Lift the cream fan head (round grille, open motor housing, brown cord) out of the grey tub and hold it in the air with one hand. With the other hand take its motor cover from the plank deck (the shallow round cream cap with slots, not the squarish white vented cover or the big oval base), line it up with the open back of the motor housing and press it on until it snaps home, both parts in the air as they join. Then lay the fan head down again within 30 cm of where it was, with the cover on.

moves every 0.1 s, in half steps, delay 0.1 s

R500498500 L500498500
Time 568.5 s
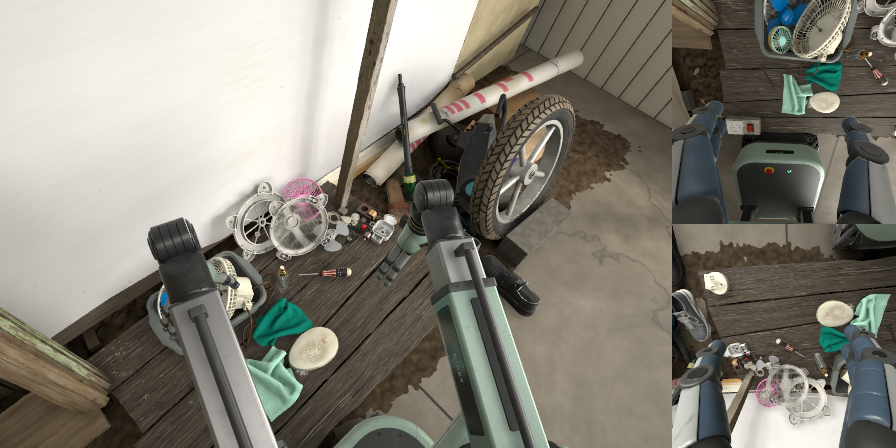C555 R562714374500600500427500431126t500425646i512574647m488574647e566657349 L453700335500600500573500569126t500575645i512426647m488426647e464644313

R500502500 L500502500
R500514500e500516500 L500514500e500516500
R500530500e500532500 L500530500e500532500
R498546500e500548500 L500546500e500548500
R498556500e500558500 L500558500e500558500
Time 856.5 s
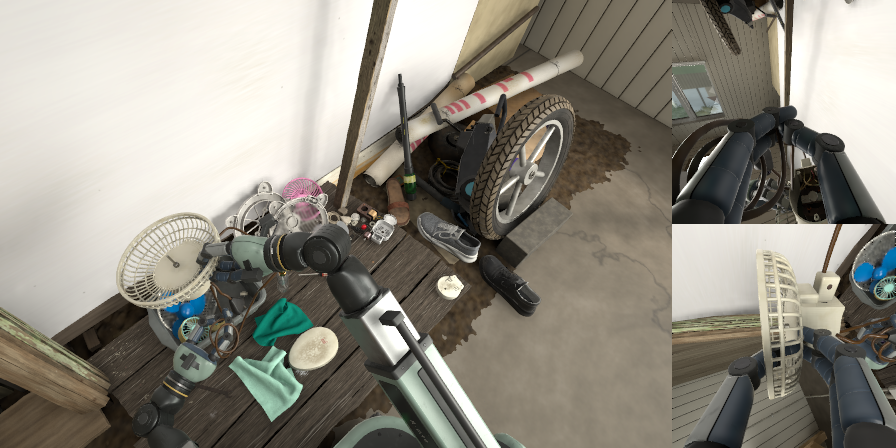C555 R458665341413547513547588495000t500510638i512524650m488523650e526649318 L461723340548483586413493548000t500496642i512506644m488502644e448727270

L500504500
L498492500498500500500
L494482499500500502500
L484482500504498509500
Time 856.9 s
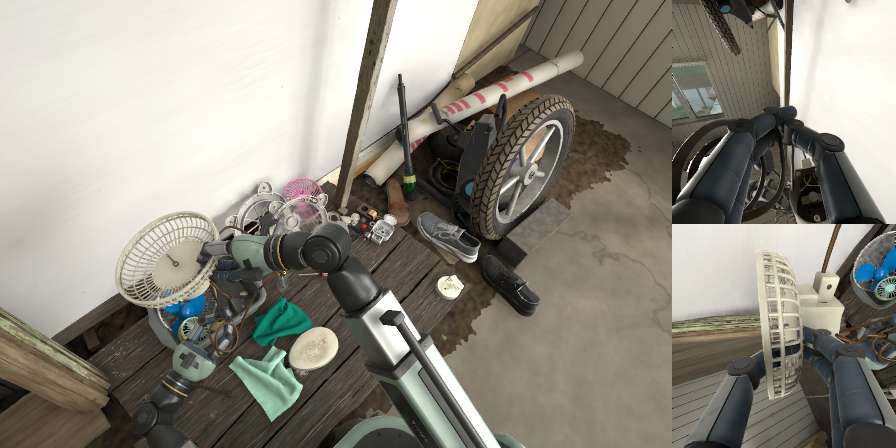C555 R458664341412546513546589495000t500509638i512523650m488522650e526648318 L460721340548483586413493548000t500496642i512506644m488502644e448725270

L472484504509498516500
L464490506512496521500
Ri500463481m500464481 L457492507515494526500
L455490506516494528500
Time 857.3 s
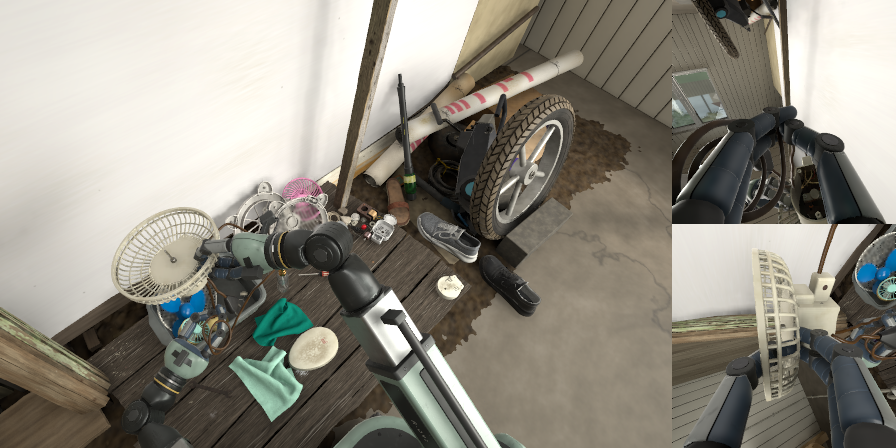C555 R458663341412546513546589495000t500506639i512519650m488518649e526648318 L455719341549484586413482546000t500495642i512506644m488502644e443723272

L455488508518494531500
L455486508518494531500
Rt500519485m500465482 L457486507518494531500t500474479
L457484507518494529500
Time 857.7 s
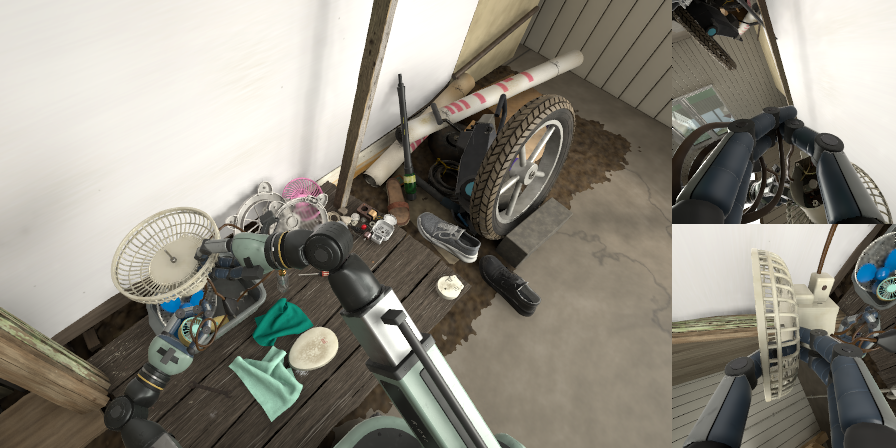C555 R458663341412546513546589495000t500506639i512519649m488518649e526648318 L447717342549484586417461540000t500495642i512506644m488502644e435722274

L457482507518494529500
L457480507518494531500t500476481
L459478507518494531500
L461476507518494531500
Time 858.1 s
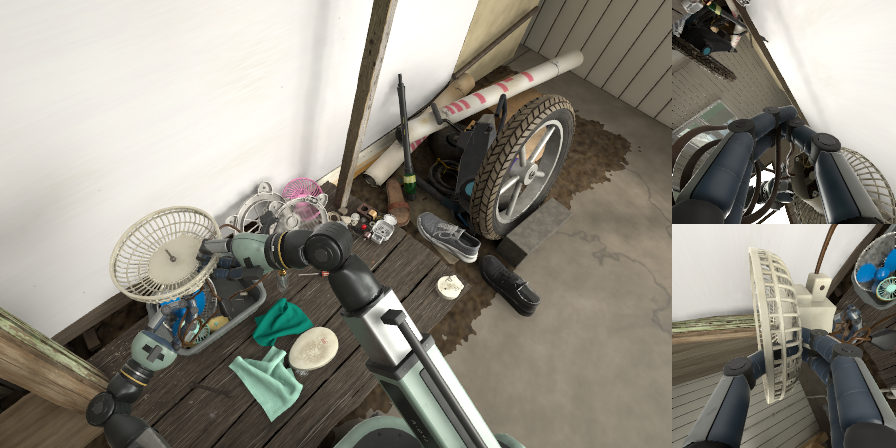C555 R458663341412546513546589495000t500507638i512519649m488518649e526648318 L440714343549484586425442532000t500493641i512506644m488502644e428720275

L464476506516494528500
L468478505513494524500
L475482502510496519500
Ri500466482 L485490503
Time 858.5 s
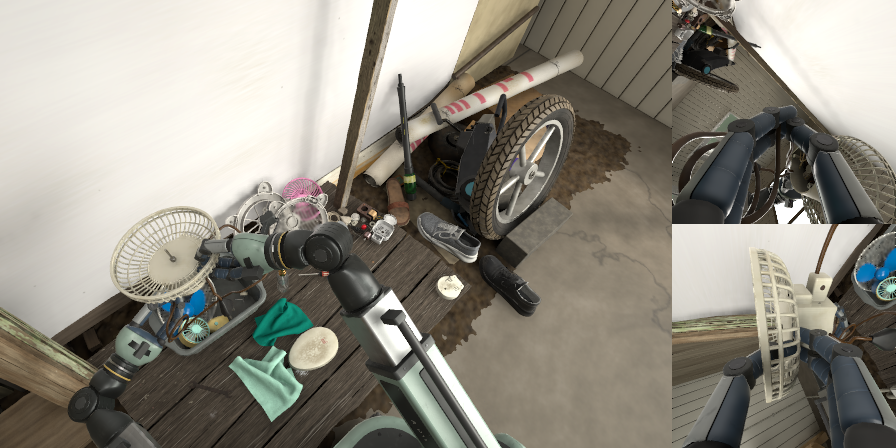C555 R458663341412546513546589495000t500505638i512518649m488517649e526648318 L433711345549484586435427523000t500492641i512506644m488501645e423717277

hold
L498498500502500500500
Ri500464482
hold
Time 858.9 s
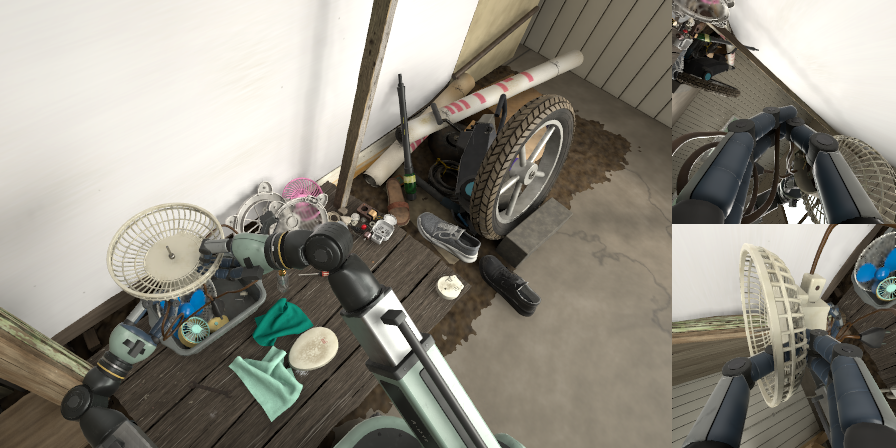C555 R458663341412546513546589495000t500508637i512519649m488518649e526648318 L432710345549484586438425521000t500492641i512506644m488501645e422717277

hold
hold
L500498500
Lt500477480
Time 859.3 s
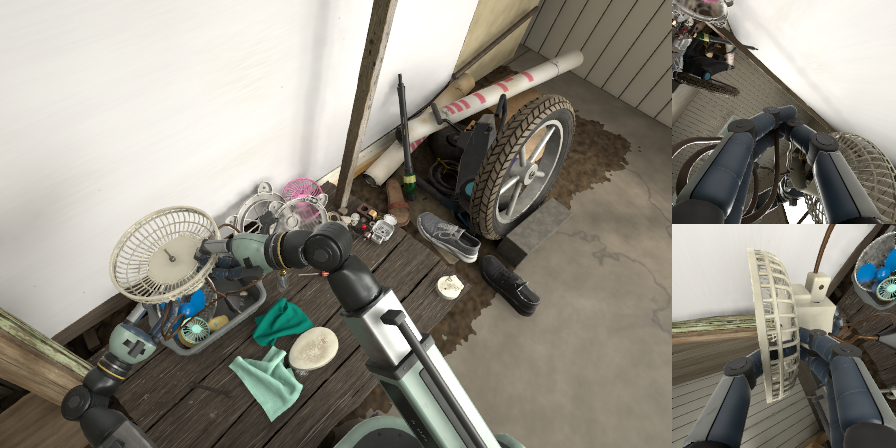C555 R458663341412546513546589495000t500507639i512519650m488517649e526648318 L432710345549484586437425521000t500492642i512505644m488501645e422717277

hold
Lt500477481
hold
hold
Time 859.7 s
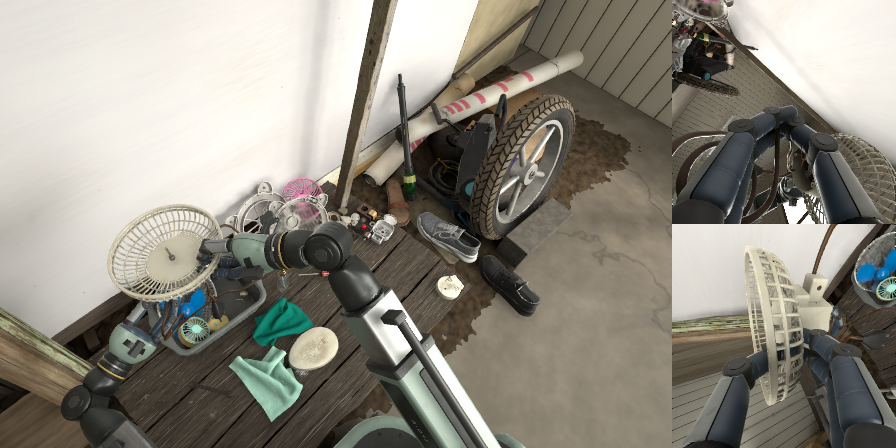C555 R458663341412546513546589495000t500505639i512518650m488517649e526648318 L432710345549483586437425521000t500492641i512506643m488501645e422717277

hold
hold
Rt500520485i500465482
hold
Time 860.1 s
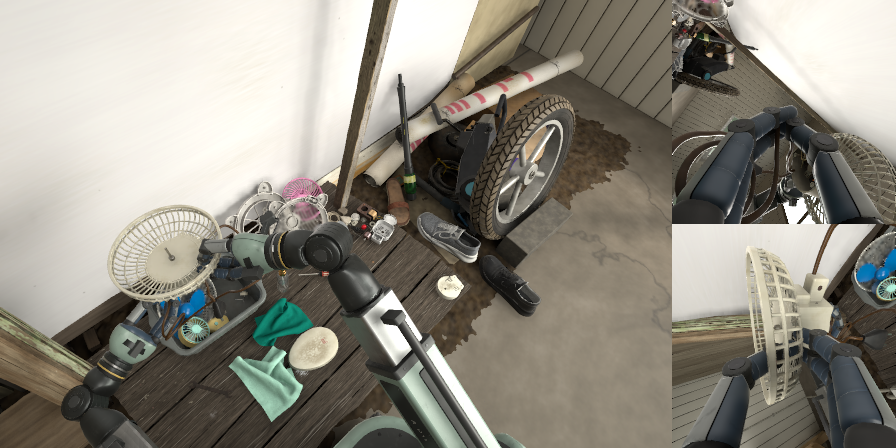C555 R458663341412546513546589495000t500507638i512518650m488517649e526648318 L432710345549484586437425521000t500492641i512506644m488502645e422717277

hold
hold
hold
hold
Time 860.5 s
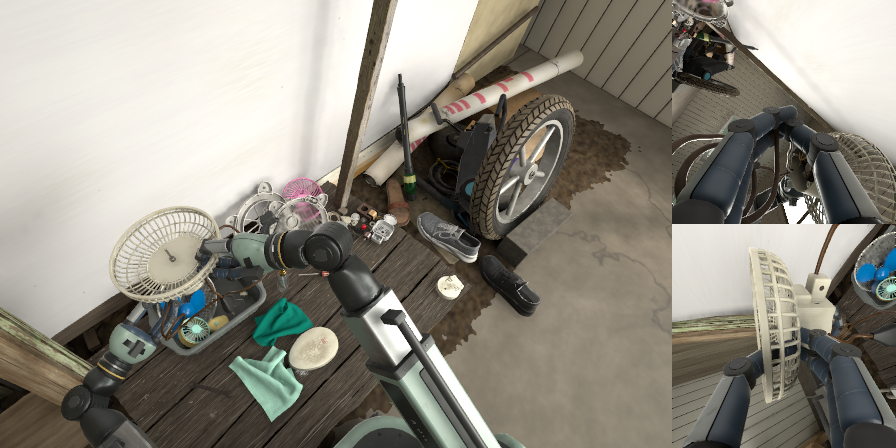C555 R458663341412546513546589495000t500505639i512518650m488517649e526648318 L432710345549484586437425521000t500492642i512506643m488502645e422717277

hold
hold
L496502501
L492508500
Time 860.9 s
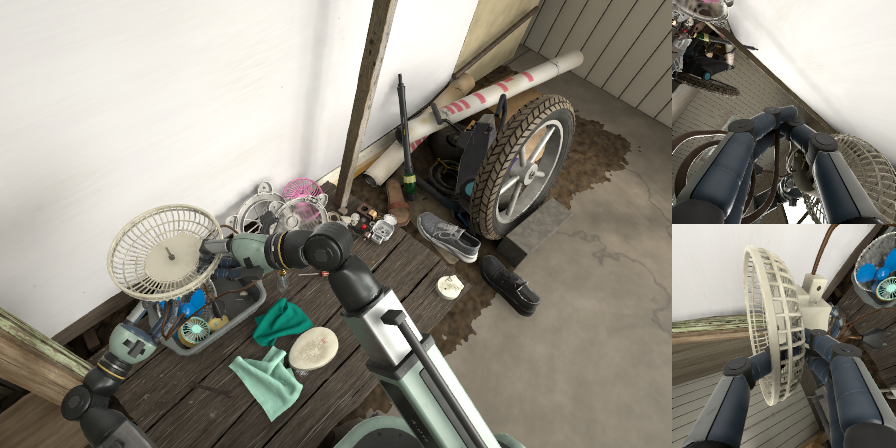C555 R458663341412546513546589495000t500508638i512519650m488518649e526648318 L432710345549484586437425521000t500492641i512506643m488502645e422717277

L487512501
L485514503
L483516502
L483516502
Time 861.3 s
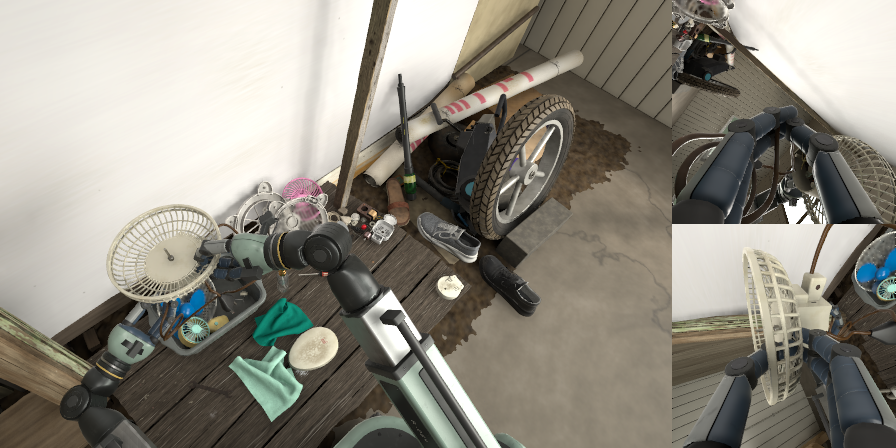C555 R457663341412546513546589495000t500506640i512518650m488518649e526649318 L430712345549483586437425521000t500492641i512506643m488501645e420719278

Rt500520483
Rt500518485i500464480m500463480
hold
Lt500477480
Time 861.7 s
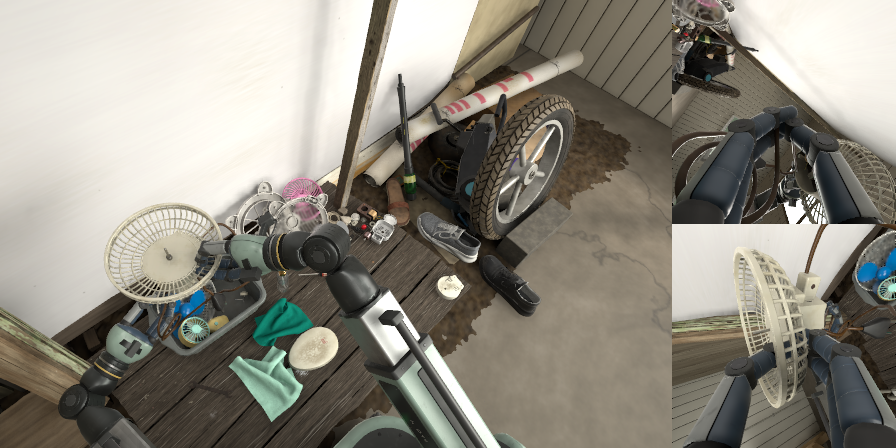C555 R457664341412545513545589495000t500507639i512518650m488518650e526649318 L429713346549483586438425521000t500492642i512506643m488501645e419719278

hold
Lt500477481
hold
hold
